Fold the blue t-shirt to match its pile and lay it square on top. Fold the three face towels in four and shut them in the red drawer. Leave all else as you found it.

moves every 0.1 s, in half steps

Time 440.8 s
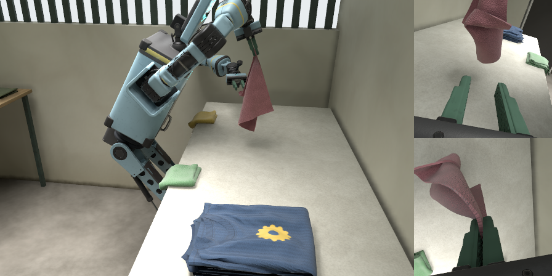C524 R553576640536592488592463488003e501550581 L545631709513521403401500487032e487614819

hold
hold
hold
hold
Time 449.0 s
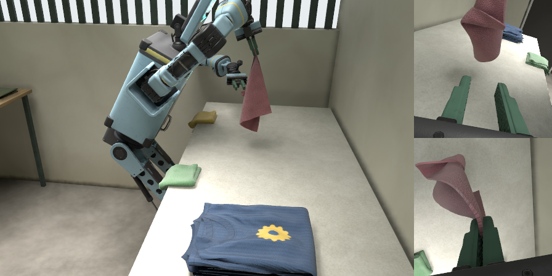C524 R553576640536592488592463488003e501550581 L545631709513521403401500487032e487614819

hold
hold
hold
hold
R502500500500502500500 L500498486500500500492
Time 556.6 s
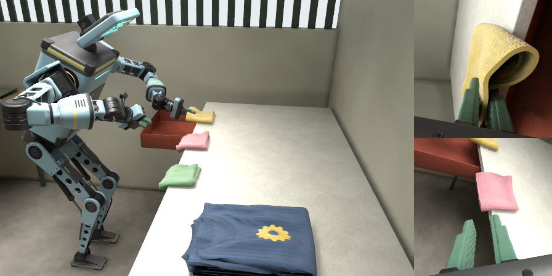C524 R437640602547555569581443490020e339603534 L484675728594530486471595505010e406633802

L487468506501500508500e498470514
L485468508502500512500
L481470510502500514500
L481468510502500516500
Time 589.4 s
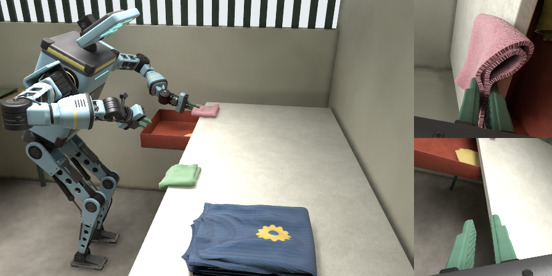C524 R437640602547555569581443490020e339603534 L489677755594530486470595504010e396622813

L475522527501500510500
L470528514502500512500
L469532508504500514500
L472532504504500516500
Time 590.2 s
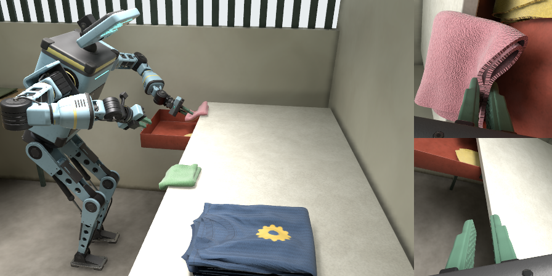C524 R437640602547555569581443490020e339603534 L479688759587547487453588507010e392621816

L486522504502500512500
L492514503
L498506500
hold
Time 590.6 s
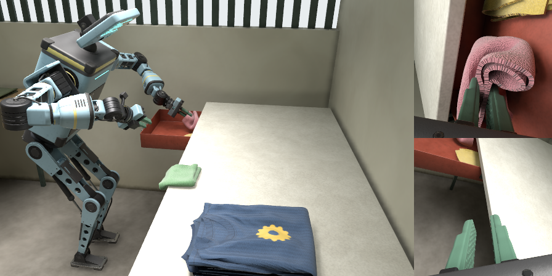C524 R437640602547555569581443490020e339603534 L477691759585551487449586507010e391621816

hold
hold
hold
hold
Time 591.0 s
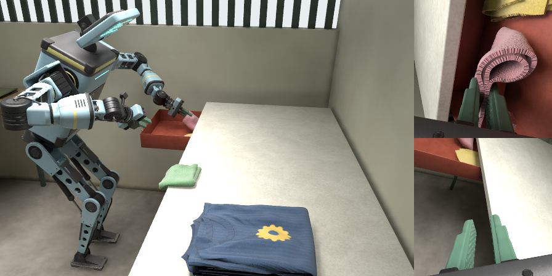C524 R437640602547555569581443490020e339603534 L478691759585551487449586507010e391621816

hold
hold
hold
hold
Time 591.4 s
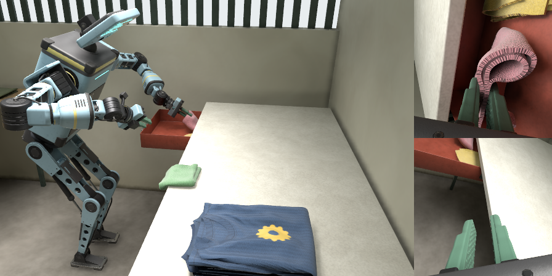C524 R437640602547555569581443490020e339603534 L478691759585551487449586507010e392621816

hold
hold
hold
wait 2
L494506501502502504500
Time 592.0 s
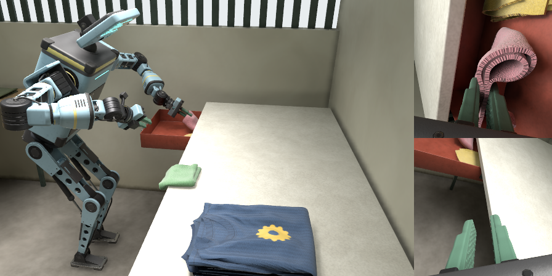C524 R437640602547555569581443490020e339603534 L477691759585551487449586508010e392621816

L488514502507502507500
L484522502509504511500
L482526502510506513500e506492499
L480528503510506513500
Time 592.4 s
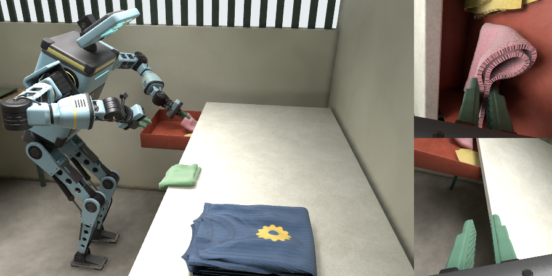C524 R437640602547555569581443490020e339603534 L474695759581557488444582513010e392620816

L480526499510504513500
L484524498507504511500
L490518497505504509500
L494510499
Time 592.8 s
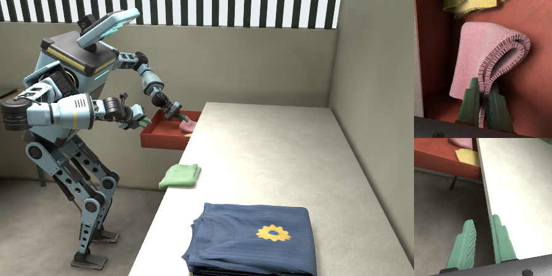C524 R437640602547555569581443490020e339603534 L471700759576564488439577519010e393620816

L498504498502500502500
hold
hold
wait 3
L500510500501500504500
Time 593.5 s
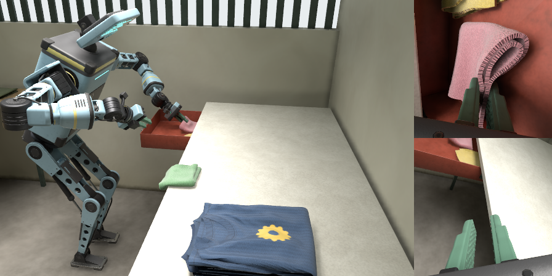C524 R437640602547555569581443490020e339603534 L471701759576564489438576520010e393621815

L500520500501500508500
L504524501503500508500
L510522501503500506500
L524518499
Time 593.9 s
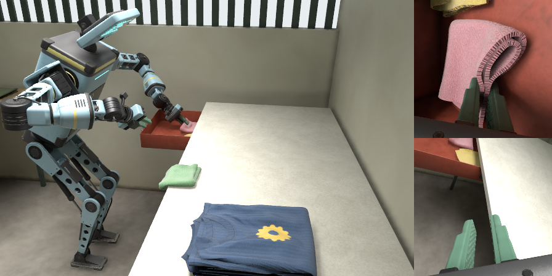C524 R437640602547555569581443490020e339603534 L472705759573567489435573520010e396622814

L540512499500500500500
L546506498499500496500
L544504496499500494500
L540504495499500494500
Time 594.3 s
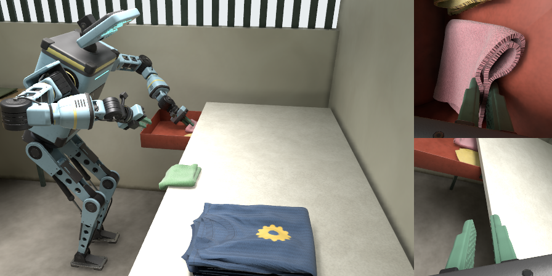C524 R437640602547555569581443490020e339603534 L480707759574566489437575520010e400625810

L534502498499500494500e518506486
L528500496499500494500e515504488
L522498497e511504491
L510500499502500498500e505502495
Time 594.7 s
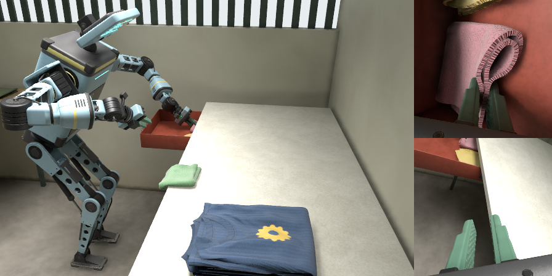C524 R437640602547555569581443490020e339603534 L487707758577562488440578519010e403626808

hold
L500500500
L500500500500502500500
hold
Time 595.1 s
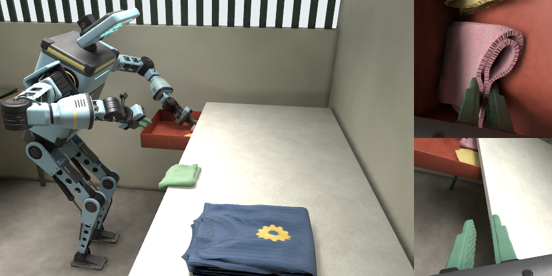C524 R437640602547555569581443490020e339603534 L488707758578562489441578519010e403626808

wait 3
L500500500500500500523
L500498500
L500496500
L502494500
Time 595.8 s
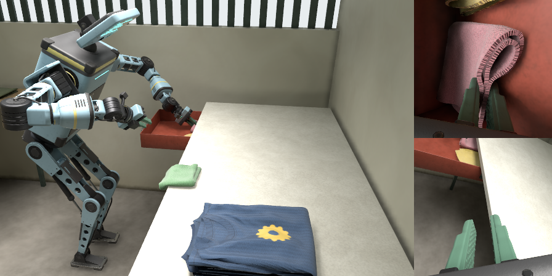C524 R437640602547555569581443490020e339603534 L488706758578562488441578519015e403626808

hold
L500498498
hold
L500498500
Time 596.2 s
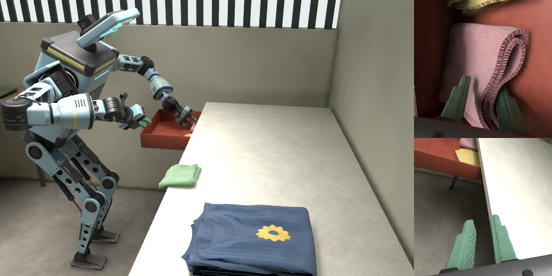C524 R437640602547555569581443490020e339603534 L488706757578562488441578520033e403625808

hold
hold
L490500501
L482500502
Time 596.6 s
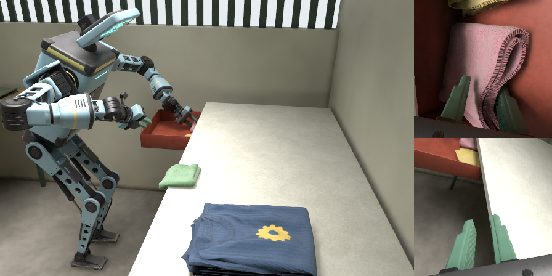C524 R437640602547555569581443490020e339603534 L488706757578562488441578520033e403625808

L474498503
L468496504
L462492505
L458490503
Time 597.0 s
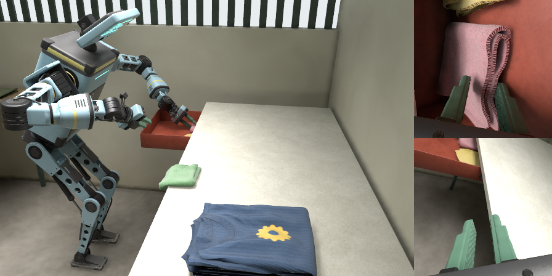C524 R437640602547555569581443490020e339603534 L480705758578562488441578520033e399624811

L460484503500500498500
L466480504498500496500
L472474504497500494500
L478472503499500494500
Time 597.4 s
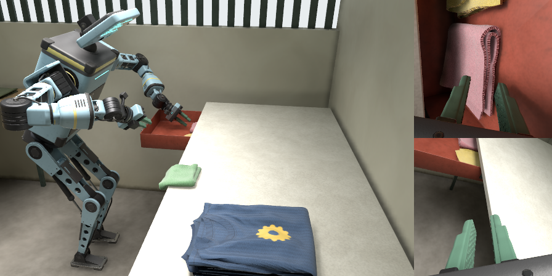C524 R437640602547555569581443490020e339603534 L473701759579560488442579519033e393622815

L486472502499500494500
L492478501
L496486501
hold
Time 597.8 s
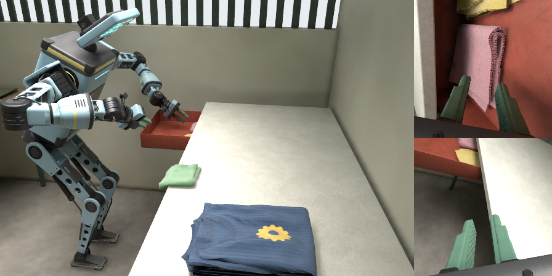C524 R437640602547555569581443490020e339603534 L470696759581558488445581519033e390620817

hold
hold
R501506492498504496540 L500496500500500498500
R502512484493508493540 L500490500
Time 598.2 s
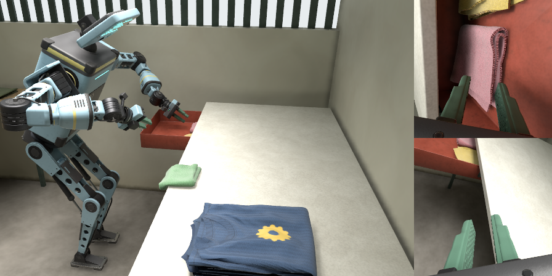C524 R437641601550555567580441489030e339603534 L470695759581557487446582519033e389620817

R499516480491512491540 L500486500498502498500
R501516478491514489540 L502484500
R503522475489514489535 L500482498
R502526471486516488500 L499480494498502498500
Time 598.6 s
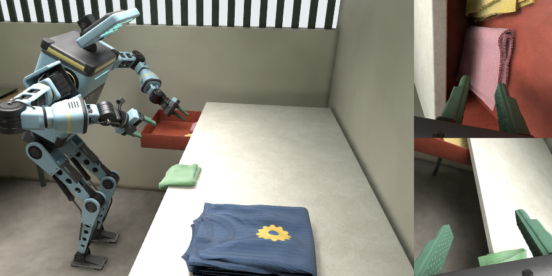C524 R437645596560556557574434487086e334606534 L470691759582556486446582518033e388619818

R504530467486518486500 L501478494498504498500
R506534465486520484500 L501474496498504498500
R506534467486520484500 L501474494498504498500
R504532471486518486500 L501478494
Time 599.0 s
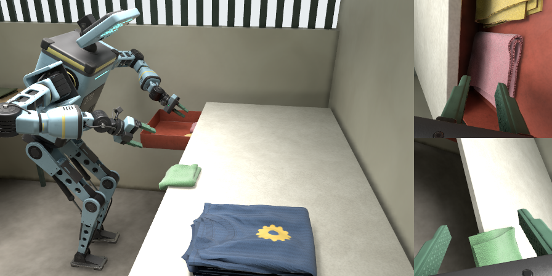C524 R438653589574553542563424484086e328609535 L470686758582555483448583519033e386617819

R505530473486516488500 L501480494498502498500
R505528473488516487500 L501480494498502498500
R505528475489514489500 L501480494498502498500
R505528477489514489500 L501480494498502498500
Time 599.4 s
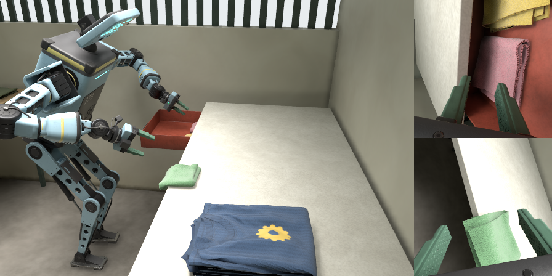C524 R439659583582549529555418485086e327610535 L471682756582554481449584518033e385615820

R505528479489514489500 L501482494498504498500
R505526479489514489500 L501482492
R507526479491514489500 L501482490498504500500
R507526479491512489500 L503484490498504500500
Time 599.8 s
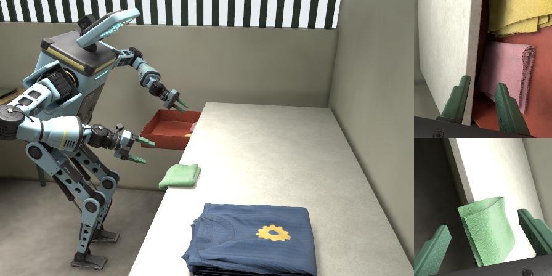C524 R440664579587545518548413486086e329612535 L471678755582553478450585518033e384614820

R507532477489514489500 L504482485498506498500
R515538472486516488500 L507476477498508498500
R519544471486518486500 L510474468498508498500
R521544473486518484500e583496502 L512476464498508500500e521496491
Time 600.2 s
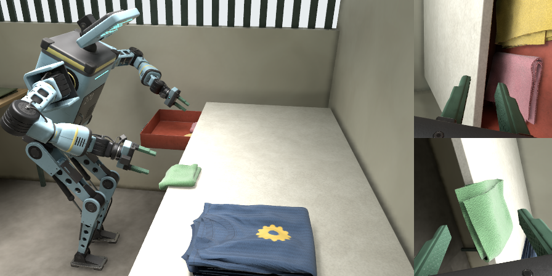C524 R443674573593537502537407491086e341607534 L473673749581552472452586519033e385614820

R521544475488516485500e577512506 L512476464496506501500e523494491
R519542477490514487500e568520510 L510476465496506499500
R518534480491514489500e556524511 L508480469498506498500
R514532482491512491500e542528511 L509482473498506498500
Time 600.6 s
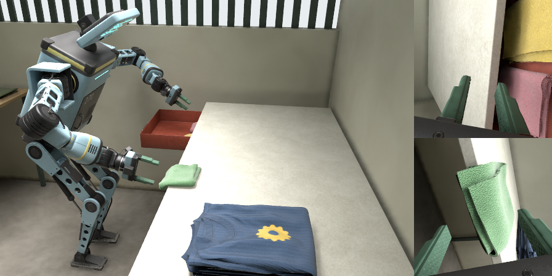C524 R448682569596527490527404494086e356611536 L475668742580550467454586520033e390613818

R512528486491510493500e532530510 L509486477
R507516493e515520506 L506492487500502500500
R502506498498502498500
hold
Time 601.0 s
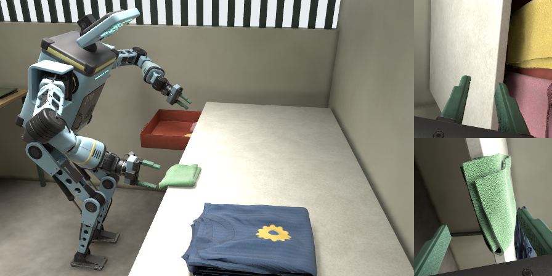C524 R449685567596524486524403497086e360615537 L476666739580550466454587520033e392613817

R500500500
hold
hold
R500500498
hold
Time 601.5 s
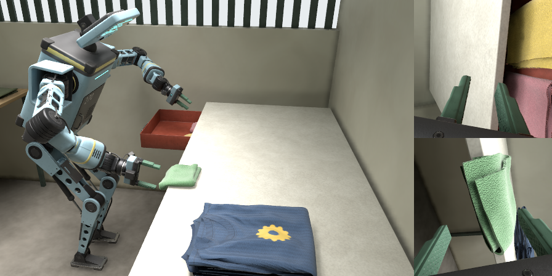C524 R449685567596524486524403497086e360615537 L476667739580550466454587520033e392613817

hold
R502500500
R506498499
R512498498
R514498498e500504500
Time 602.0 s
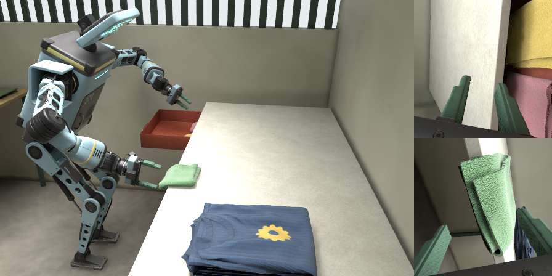C524 R450685567596524486524403497086e360615537 L476667739580550466454587520033e392613817

R516498498e498508500 L500500498
R518498496e500504500
R520496497e504504501
R524496497e506506503
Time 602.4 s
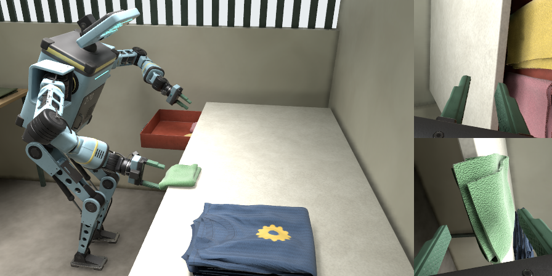C524 R454684566596524486524403497086e360616538 L476666739580550466454587520033e392613817

R528498496e508506503
R532498496e517506506
R536500495e523502507
R538498495
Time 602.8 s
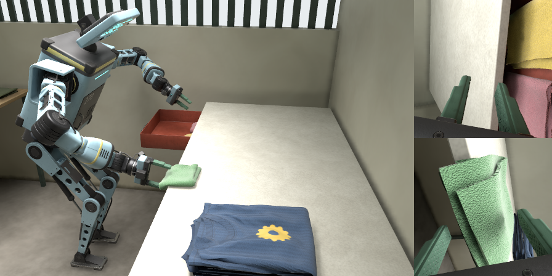C524 R461684565596524486524403497086e364617539 L476666739580550466454587520033e392613817

R534498496
R522494497
R508486499
R496480501
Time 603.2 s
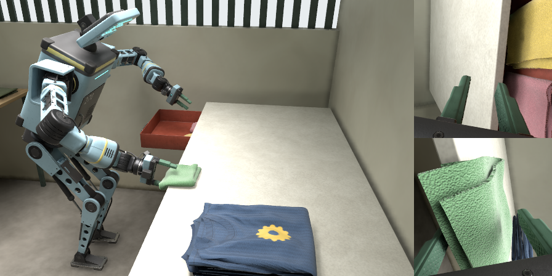C524 R466683565596524486524403497086e366617540 L476667739580550466454587520033e392613817

R490478501
R492478501
R498478500
R500480500
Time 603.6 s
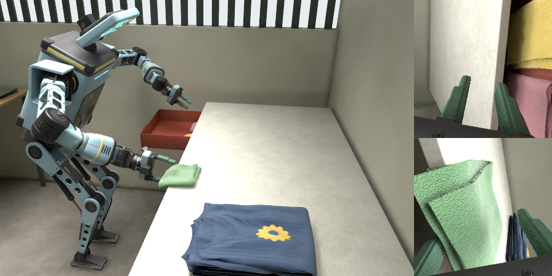C524 R465678565596524486524403497086e363615538 L476667739580550466454587520033e392613817

R500484500
R500486500
R502486498
hold
